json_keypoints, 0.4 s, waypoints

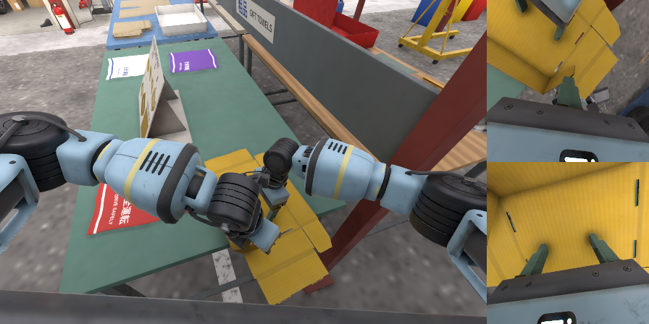R 480 -33 816, -9 17 -98, 88 48 0, 80. L 348 -23 903, 13 -24 -96, -60 -79 12, 0. Base. Camera 142 3 1395, 67 3 -75, 5 -100 0
{"right": {"points": [491.0, -54.2, 934.0, 435.9, -57.1, 816.3, 523.6, -9.4, 816.5]}, "left": {"points": [331.6, 5.7, 1018.1, 341.5, -31.2, 903.9, 353.6, -15.4, 901.6]}, "base": [0.0, 0.0, 0.000]}

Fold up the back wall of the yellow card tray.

{"right": {"points": [488.7, -54.1, 923.8, 433.2, -56.7, 806.3, 520.8, -8.5, 806.4]}, "left": {"points": [343.7, 32.5, 1020.2, 347.6, -17.4, 908.2, 368.6, 27.9, 900.2]}, "base": [0.1, 0.1, 0.000]}
